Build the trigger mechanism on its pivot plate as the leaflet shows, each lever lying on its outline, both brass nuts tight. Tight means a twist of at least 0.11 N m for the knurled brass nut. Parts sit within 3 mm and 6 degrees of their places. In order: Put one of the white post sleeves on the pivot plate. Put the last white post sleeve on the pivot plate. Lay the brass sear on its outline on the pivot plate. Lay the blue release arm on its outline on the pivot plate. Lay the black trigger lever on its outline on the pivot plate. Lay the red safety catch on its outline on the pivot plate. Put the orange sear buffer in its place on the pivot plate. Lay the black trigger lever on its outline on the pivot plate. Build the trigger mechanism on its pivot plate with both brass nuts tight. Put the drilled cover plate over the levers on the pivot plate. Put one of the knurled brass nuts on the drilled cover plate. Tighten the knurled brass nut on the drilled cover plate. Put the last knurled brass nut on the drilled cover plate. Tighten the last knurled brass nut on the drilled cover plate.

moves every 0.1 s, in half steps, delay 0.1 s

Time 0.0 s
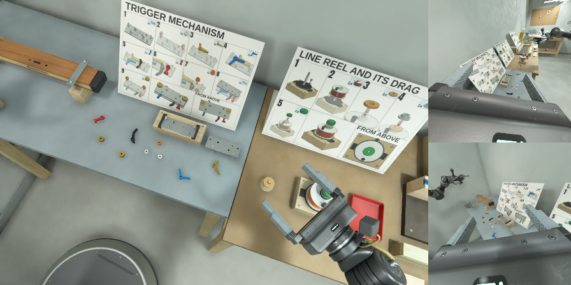C565 R548634291435507576576497565110e554631184 L392618356599507511508528404110e284643308

hold
B503500494
B509500479
B517499460
R506504500 L509502504 B523499448
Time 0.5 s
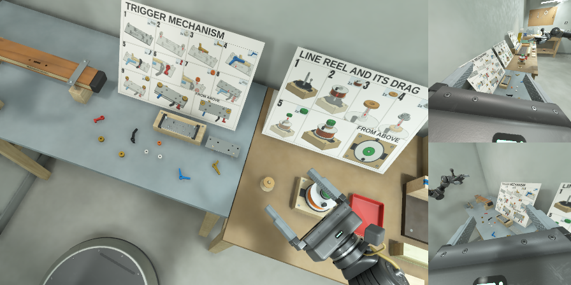C565 R555633283442507581581496558110e553631178 L405617360600507503500529404110e292643318

B525499445
B522499452
B515499465
B507500484
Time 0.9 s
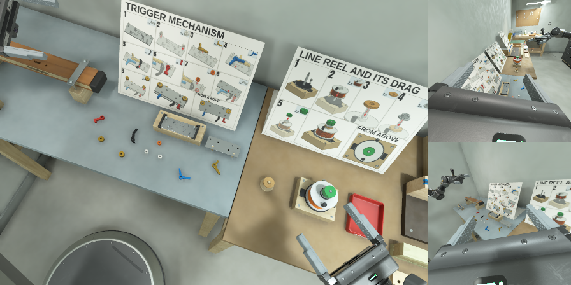C565 R568634270452507588588497548110e551630164 L429618366599507490488528405110e313643340

R492494499 L488496497
L490498498
hold
hold
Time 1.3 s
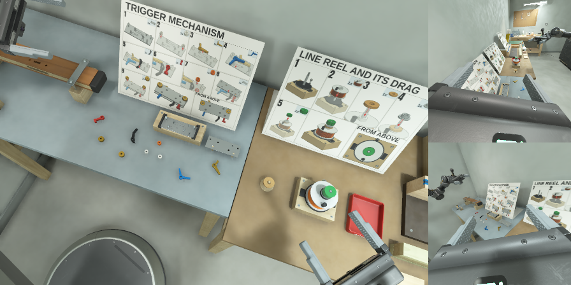C565 R567633270452507588588497548110e551631164 L427618366599507490488528405110e313643341

hold
hold
hold
hold
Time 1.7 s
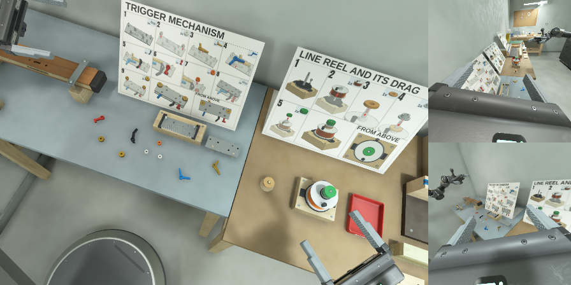C565 R567634270452507588588497548110e551631164 L428618366599507490488528405110e313643341

hold
hold
L506510496499500502500
L514526493498500506500
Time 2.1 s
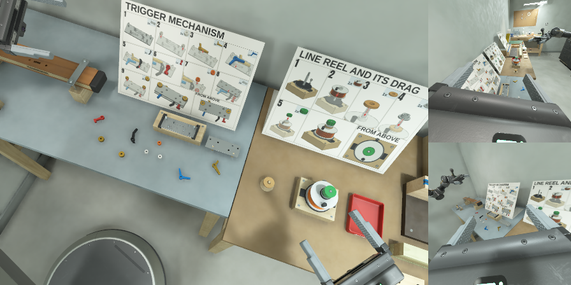C565 R568634270452507588588497548110e551631164 L429619365599508490488528405110e313643341

L526550489495500511500
L538572488495500517460
L547590485493500521460
L552598481493498523460
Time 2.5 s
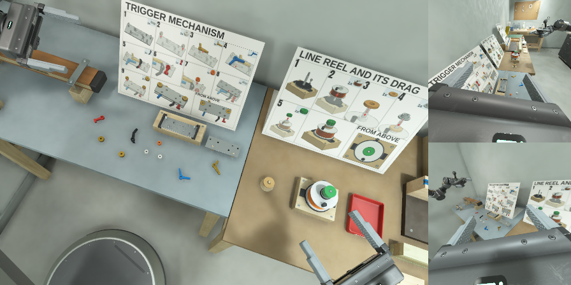C565 R567634271452507588588497548110e551631164 L437634363598519489485522404100e318646343

L551600476493498523460
L552602470493498523460
L553598468494498524460
L550598463494498524462
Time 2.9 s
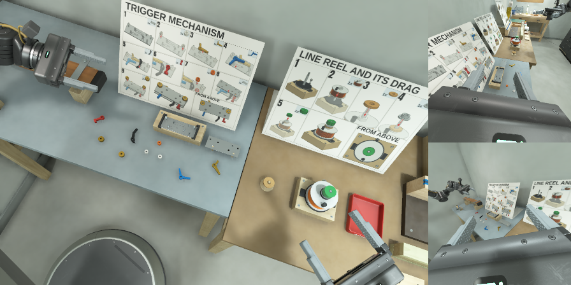C565 R567633270452507588588497548110e551631164 L446652357594532489483516403050e328653343

L550596458493498523500e559542494
L548596453493496523500e561544489
L547592450494496524500e562542487
L545592445494496526500
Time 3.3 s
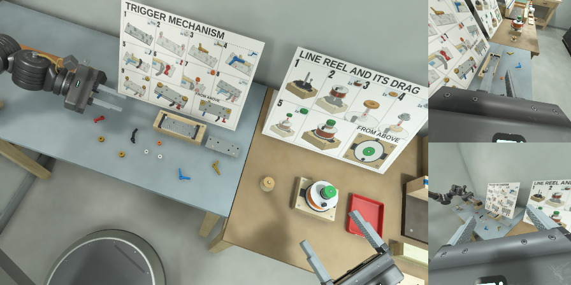C565 R567633271452507588588497548110e551631164 L457674347587548489483508402026e339661342

L543592440494496526500
L539590443494496524500
L536588450495496522500
L530582465497496518500
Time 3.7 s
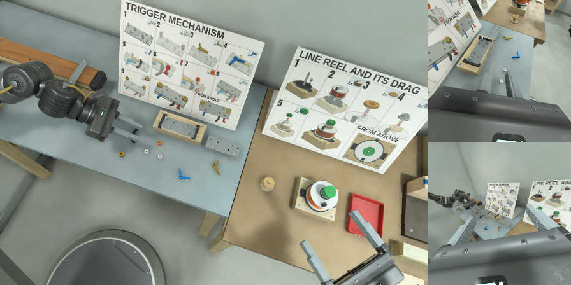C565 R568634270452507588588497548110e551631164 L465690337580560489485502401026e351669337

L520564478499496513500
L510544491500498506500
L503526497
L500518500
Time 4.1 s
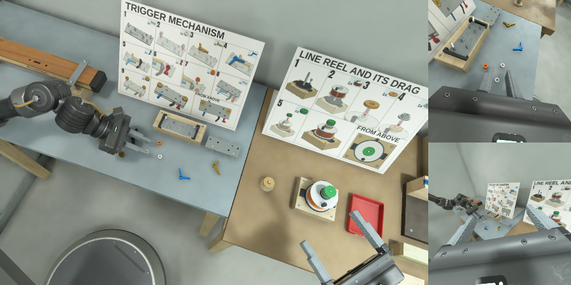C565 R568634270452507588588497548110e551631164 L468700334576564490486500401026e355672334

L498510499
L500506500
hold
hold
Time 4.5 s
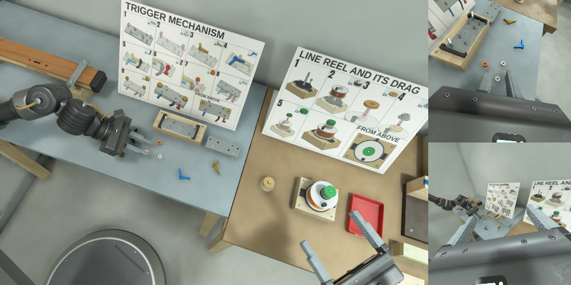C565 R567634270452507588588497548110e551631164 L468702334576564490486500401026e355673333

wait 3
L500504500
L497510501
L498518499
L498522499
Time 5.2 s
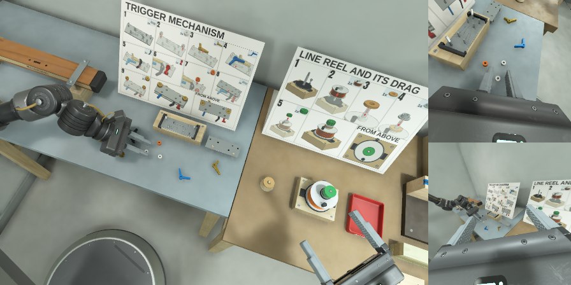C565 R568634270452507588588497548110e551631164 L468704334576564490486500401026e354673332

L498520499
L498514499
L500506500
hold
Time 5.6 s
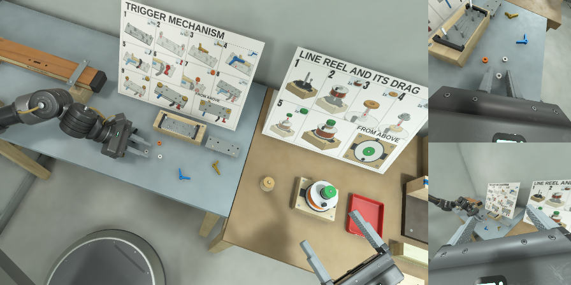C565 R567634270452507588588497548110e551631164 L467707334576564490486500401026e354674331

hold
L500500500500500500474
hold
hold
hold
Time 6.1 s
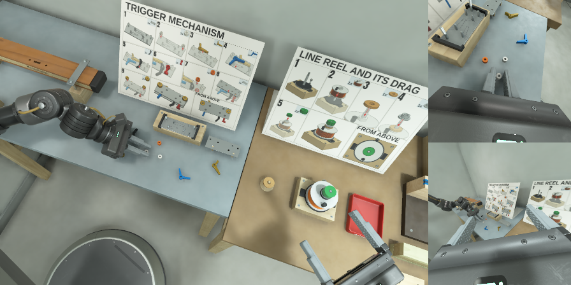C565 R567634270452507588588497548110e551631164 L467707334576564490486500401011e354674331

hold
hold
L500490500
L501478503e507496505
L506460511500502500500
